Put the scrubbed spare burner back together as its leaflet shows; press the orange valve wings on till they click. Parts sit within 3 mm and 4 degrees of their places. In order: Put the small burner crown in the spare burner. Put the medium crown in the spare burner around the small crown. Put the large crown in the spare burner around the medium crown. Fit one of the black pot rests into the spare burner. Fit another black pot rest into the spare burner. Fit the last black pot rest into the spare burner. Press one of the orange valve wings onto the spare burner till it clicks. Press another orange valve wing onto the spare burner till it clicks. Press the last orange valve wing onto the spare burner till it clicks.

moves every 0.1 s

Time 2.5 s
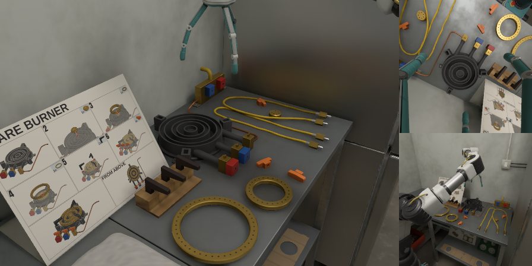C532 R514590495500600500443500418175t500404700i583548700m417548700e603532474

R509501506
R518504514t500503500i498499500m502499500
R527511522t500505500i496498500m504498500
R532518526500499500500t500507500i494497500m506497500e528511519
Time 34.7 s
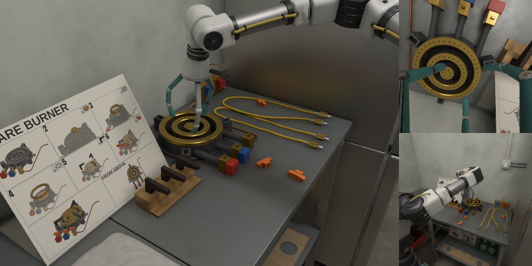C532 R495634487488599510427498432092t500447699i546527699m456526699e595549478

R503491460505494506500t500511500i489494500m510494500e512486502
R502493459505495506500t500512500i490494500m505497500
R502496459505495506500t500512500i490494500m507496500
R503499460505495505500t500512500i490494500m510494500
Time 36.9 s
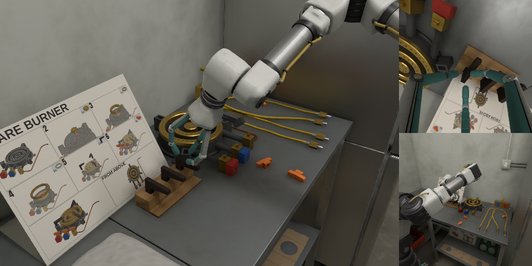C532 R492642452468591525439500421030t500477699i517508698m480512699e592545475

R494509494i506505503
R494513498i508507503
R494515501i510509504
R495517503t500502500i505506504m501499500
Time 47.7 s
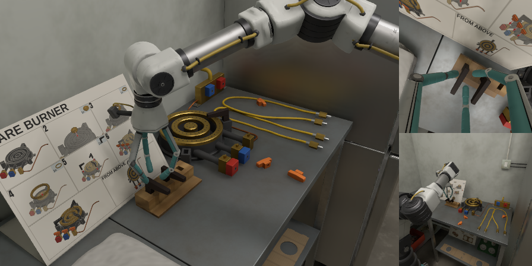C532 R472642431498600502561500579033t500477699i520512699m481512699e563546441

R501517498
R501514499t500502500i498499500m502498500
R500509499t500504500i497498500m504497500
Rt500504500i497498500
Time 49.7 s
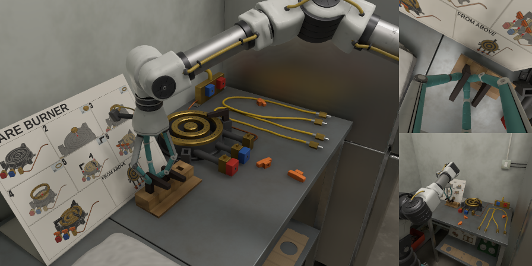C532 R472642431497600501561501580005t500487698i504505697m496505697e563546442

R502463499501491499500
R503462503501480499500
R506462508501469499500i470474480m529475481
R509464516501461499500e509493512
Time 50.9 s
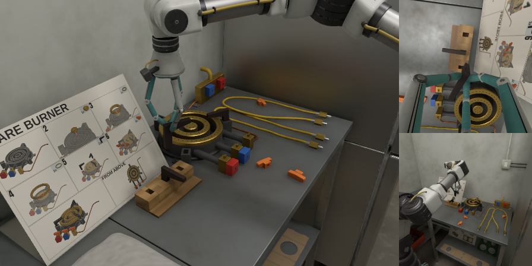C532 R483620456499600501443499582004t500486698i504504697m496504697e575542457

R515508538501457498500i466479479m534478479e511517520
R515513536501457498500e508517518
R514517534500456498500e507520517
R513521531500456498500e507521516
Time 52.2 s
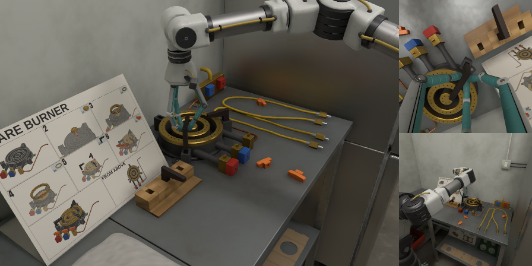C532 R490634475502600501400502509004t500486698i503505697m496505697e581554469

R502503498503499504500
R503504498
R503504498
R501504498
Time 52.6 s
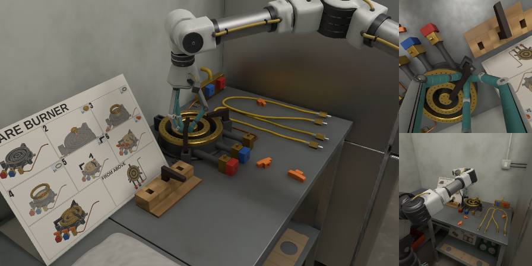C532 R490636475499600503400499509004t500486698i503505697m496505697e584553471

R500505498
R500506499
R501507499
hold
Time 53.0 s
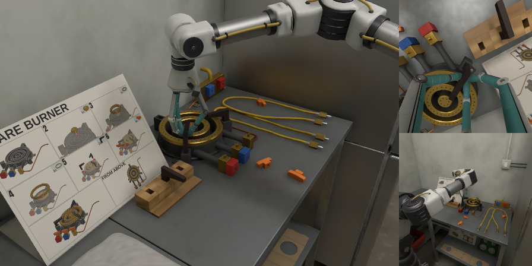C532 R490639475499600503400499508004t500486698i503505697m496505697e583555471

hold
R501499498
hold
hold
hold
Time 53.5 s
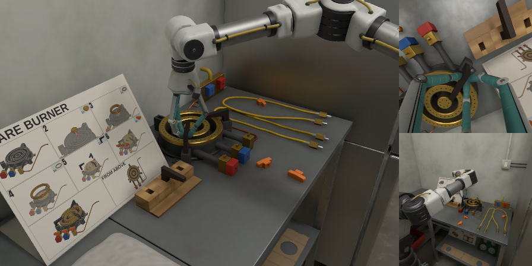C532 R490640475499600504400498508004t500486698i503505697m496505697e583555471

R500503499
R500508499
R500511498
R501511498t500524490i474483485m526483485
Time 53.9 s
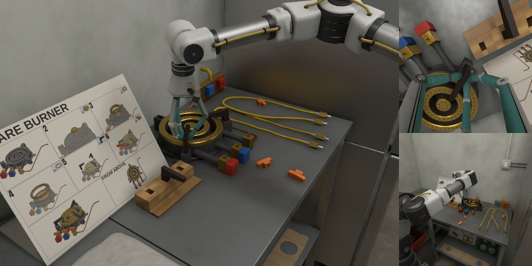C532 R490642475499600503400498508004t500486698i503505697m496505697e583557471

R501508498t500508497i491494496m509494496
R501506499t500499500i501500500m499500500
Rt500499500i501501500m499501500
Rt500499500i501501500m499501500
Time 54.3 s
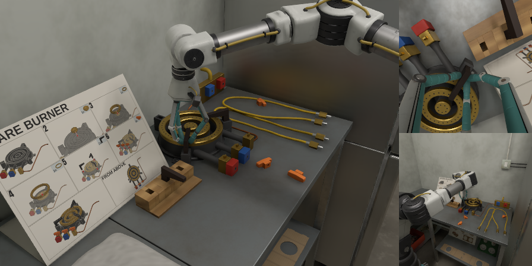C532 R490645475499600504400498508010t500484698i506507698m494507698e583558472

Rt500499500i501501500m499501500
Rt500494500i506503500m494503500
Rt500490501i512505501m489504501
Rt500493501i512504501m489504501
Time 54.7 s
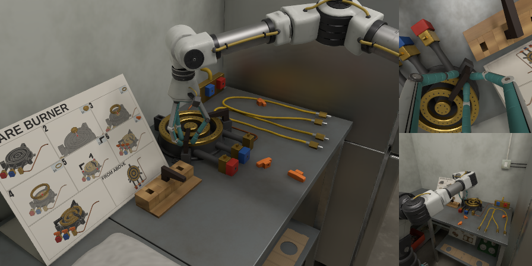C532 R490645475499600504400498508027t500476699i514511698m486510698e583558472

Rt500498501i508502501m492502501
R500493498t500502501m496501501e497496497
R500484498i501500501
R500473493502495502500t500502500
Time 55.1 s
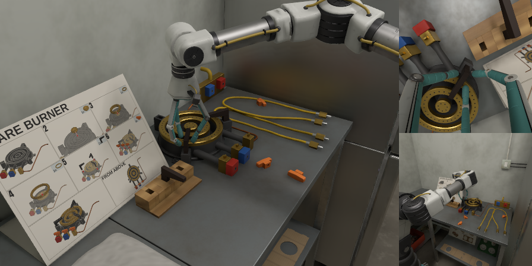C532 R490643475499600504400498508033t500476700i519512699m481512699e583557471

R501467484505487505500
R501467473508478508500
R500471461511472510500
R499479451513468510500e513480503
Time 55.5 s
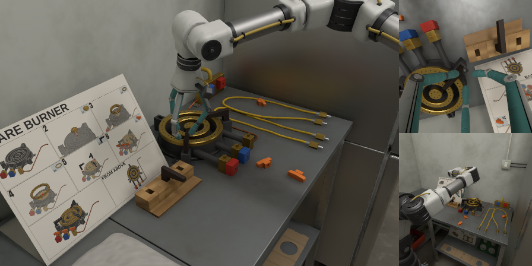C532 R490633468490599510401491487032t500477700i519512700m481512699e588550473

R498488445515467510500e506484499
R497498443517467509500e501486495
R497507444518467508500
R496516448519468507500
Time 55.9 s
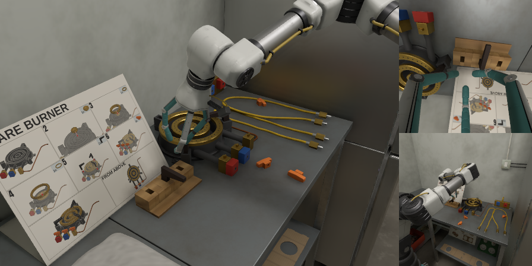C532 R487632449471593523417488445032t500477700i519512700m481512699e589545472

R495523453519470506500
R494527464517475505500
R492527478513481503500
R493521490509488502500
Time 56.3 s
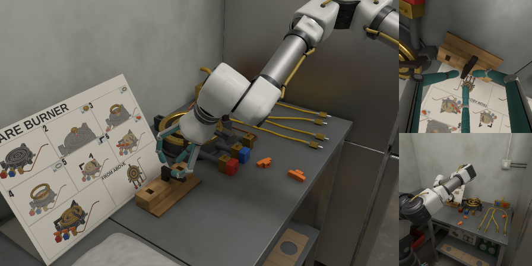C532 R484640439459586531436497423032t500477700i519512700m481512699e583547468

R496512497
hold
hold
hold
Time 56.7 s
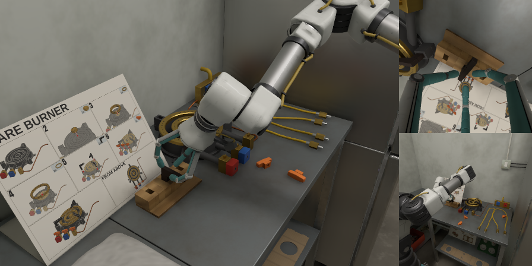C532 R483642438457585532439499421032t500477700i519512700m481512699e582549468

R498506501
R495512502
R494515503
R494513503501499500500t500503500i498498500m502498500
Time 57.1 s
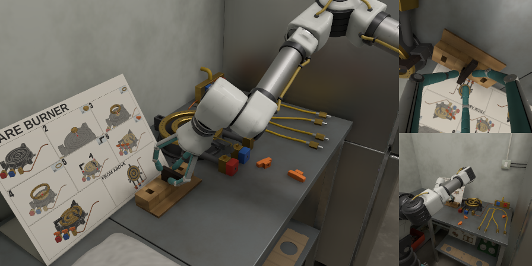C532 R481646440458585532439499421032t500477700i519512700m481512699e581551468

R496507502t500505500i496497500m504497500e497505499
R498504501t500505500i496497500e497501498
R499501500500500500500t500505500i495497500m504498500e498501499
R500500499t500505500i495498500m504498500
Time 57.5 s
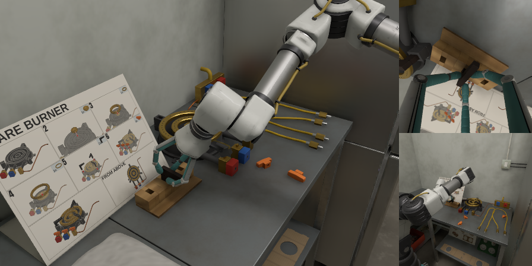C532 R480648440457585532440500420021t500483700i515508700m485509699e580552467

Rt500505500i495498500m504498500
Rt500500499i495497500m504497500
Rt500499500i500499500m504497500
Rm505497500
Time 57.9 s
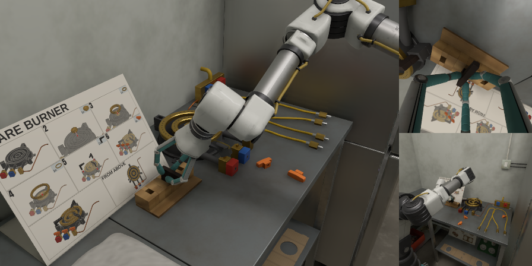C532 R480648440457585532440499420015t500483700i511507700m489507700e580552468

Rm505497500
Rm505496500
Rm505496499
Rt500509497i490494496m509494495
Rt500522491i475485488m523485487
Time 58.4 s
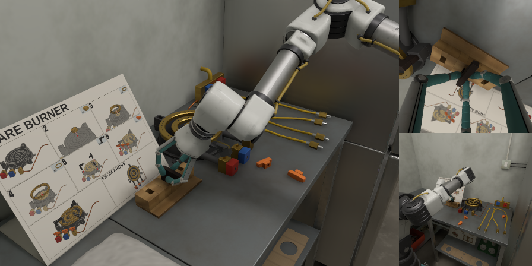C532 R480648440457585532440499420011t500484700i510506699m495505700e580552468

Rt500533485i464479479m534477478
R501493498t500535484i466478479m535475477
R501483498i467477480
R501473498t500533485i465477478m533474477
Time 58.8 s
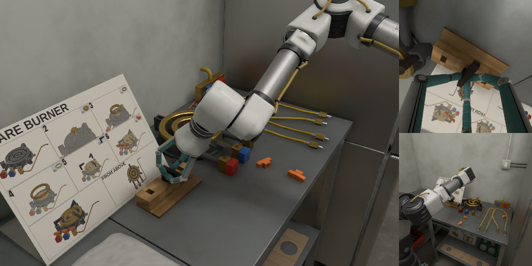C532 R481646440458585532439499420005t500487698i505505697m498505698e581551468

R501467498t500532486m533473477
R503465506e512481503
R506465519e519482509
R507466537500500499500e527484516
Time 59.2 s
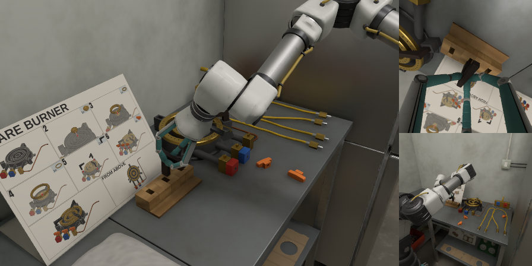C532 R481637441457585532440499420005t500487698i505505697m498505698e585545469

R507471554500499499500m532472477e532490521
R503476565500499499500e532496522
R499481571500499499500e528501520
R494484572500499499500e523505517
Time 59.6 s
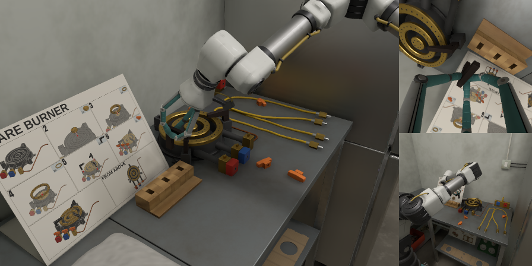C532 R483628463458585531440500420004t500486698i504505697m497505698e595543475

R491487573500499499500e515508513
R488490572500499499500e506512509
R485492572500499499500m531471477e500513505
R483495572e494516502
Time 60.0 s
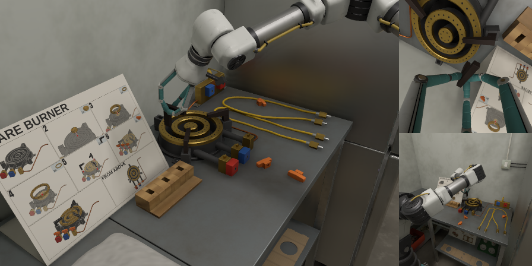C532 R479624488459586529442500419004t500486698i504505697m497505698e599545479

R481500571500499499500e485520498
R480505567e480523494
R481511560e474528492
R484519546e475528491
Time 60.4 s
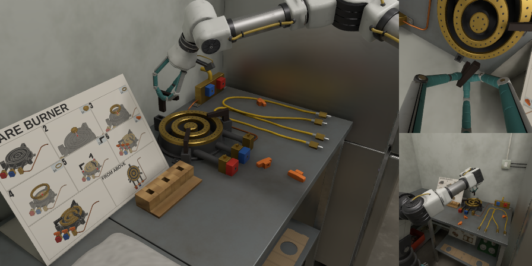C532 R473626511460587528442500418004t500486698i504505697m497505698e593552478

R489524531501500500500m531470477
R495522515
hold
R500505500
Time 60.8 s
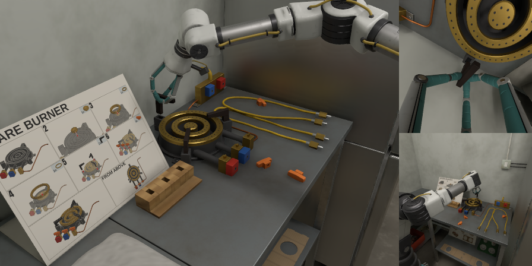C532 R470634520460587528442500418004t500486698i504505697m497504698e588559476

Rt501533485m530469477
hold
hold
hold
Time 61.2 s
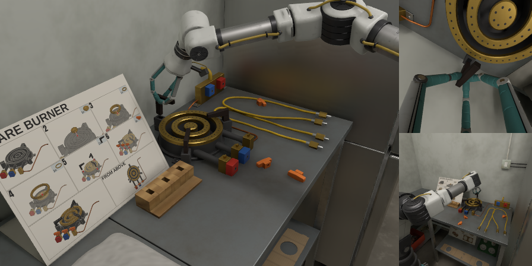C532 R470635520460587529442501418004t500485698i503504697m496504698e588559476

hold
R501497498
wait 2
R501499498500496499500
R502501498500493499500
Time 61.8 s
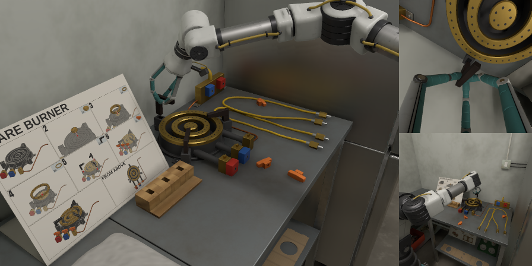C532 R470635520460587528444501417004t500485698i503504697m496503698e588559476

R502503498t501534485m530469478
R502503498
R501503497
R500504497500499499500
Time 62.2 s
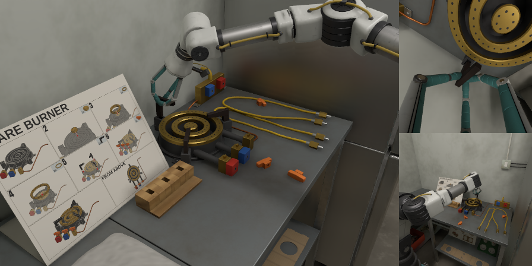C532 R470636520459587526448501415004t500485698i503504697m496503698e589560477

R500506498
R500507498
R501505498500500500500
hold
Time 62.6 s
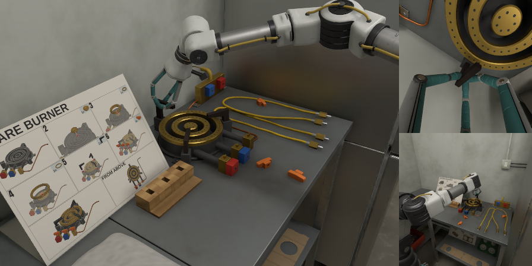C532 R470639519460588526448501415004t500485698i502504697m495503698e588562476

hold
hold
R501502498
R501507498
R501511498
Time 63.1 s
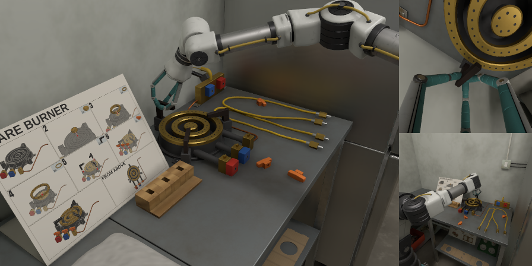C532 R470640519460588526448501415004t500485698i502504697m495503698e588563477

R501511498t501526489i475484485m524477484
R501509498t500509497i491494496m508492496
R501506498t500499500i501500500m499500500
Rt500499500i501501500m499501500
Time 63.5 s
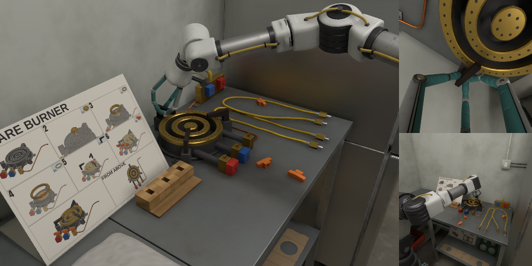C532 R470645519460588526448501415007t500483699i503504697m495503699e588565477

Rt500499500i501501500m499501500
Rt500499500i501501500m499500500
Rt500495500i506503500m494503500
Rt500491500i512505501m487507500
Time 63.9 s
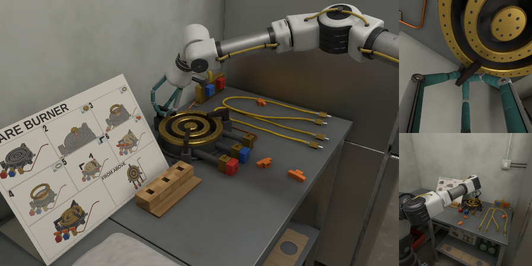C532 R470645519460588526448501415013t500480699i506506697m492505699e588565477

Rt500493500i512505501
Rt500498500i509503501
R503494497t500502500i504501501
R507485494t500504501e506490503
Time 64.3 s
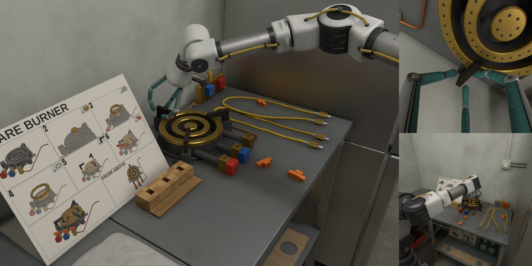C532 R470645519460588526448501415034t500475699i519511699m480512699e588565477

R509471493i501500501e510483504
R509457493e510476502
R506446495
R502439497
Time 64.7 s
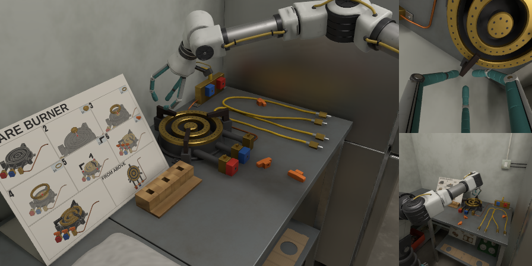C532 R472633518459588526448501415033t500477700i520511700m480512699e592557478

R500441498
R499449498
R500463499e495487492
R500479499
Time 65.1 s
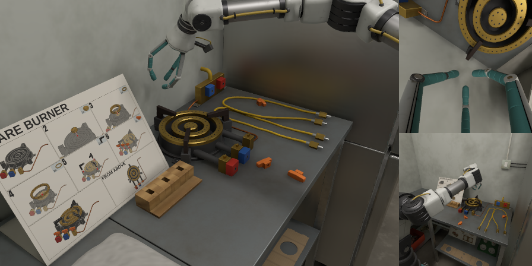C532 R472615518459588526448501415033t500477700i520511700m480512699e592551476

hold
hold
hold
B499500501
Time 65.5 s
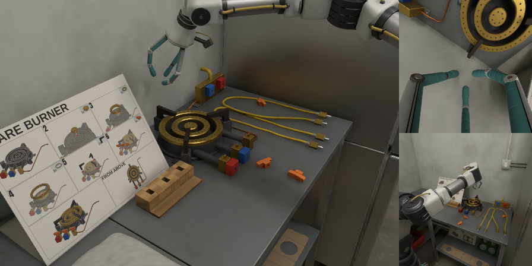C532 R472614518460588526448501415033t500477700i520511700m480512699e591549475

B492499506
B478497515
B463493525
B452491532
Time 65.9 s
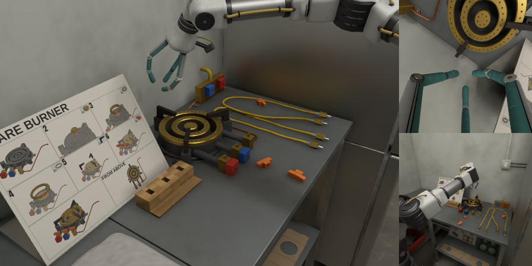C532 R473613504458588523453501412033t500477700i520511700m480512699e594549470

B447489536
B447489536
B452491532
B462493525
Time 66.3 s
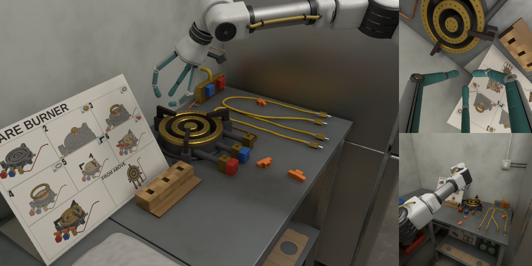C532 R480613480456588519462501408033t500477700i520511700m480512699e603549458

B477496516
hold
hold
hold
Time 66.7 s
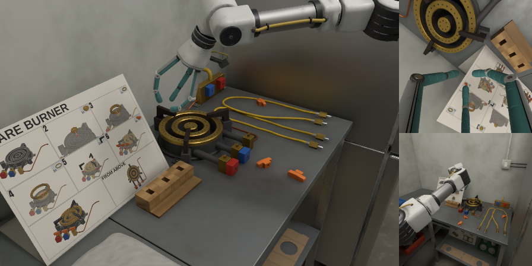C532 R480614476456588518464501407033t500477700i520511700m480512699e605549454

hold
hold
hold
hold
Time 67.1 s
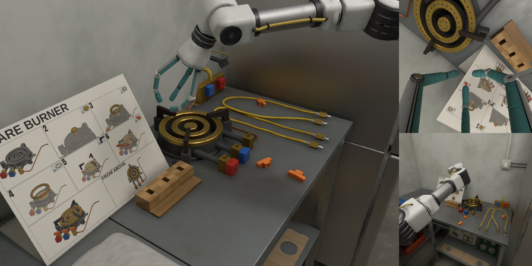C532 R480614475456588518464501407033t500477700i520511700m480512699e605549454

hold
R512497499500496497500
R524497499500492494500
R540502501501487490500
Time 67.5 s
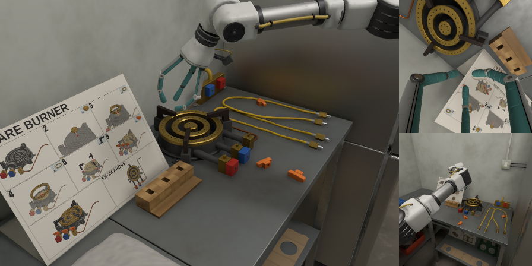C532 R483613475458589517467502406033t500477700i520511700m480512699e607549456

R552510501500483487500
R560518501500479484500e528500523
R563524501499477483500
R564528500498476483500
